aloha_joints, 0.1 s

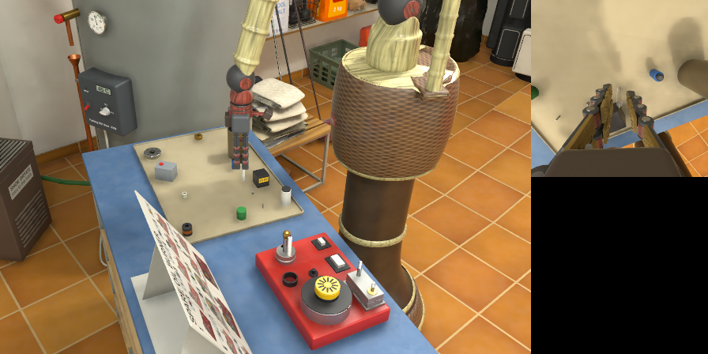R joints -13 30 41 91 0 17 21, 522 116 80, 0 0 -100, -14 -99 0, 22. Torso joints 448. Base. Camera 685 1513 997, -14 -81 -57, -99 15 2
[-0.230, 0.526, 0.724, 1.593, -0.004, 0.295, 0.374, 0.17, 0.448, 0.000, 0.000, 0.000]

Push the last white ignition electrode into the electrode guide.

[-0.231, 0.528, 0.727, 1.592, -0.004, 0.287, 0.374, 0.17, 0.448, 0.000, 0.000, 0.000]
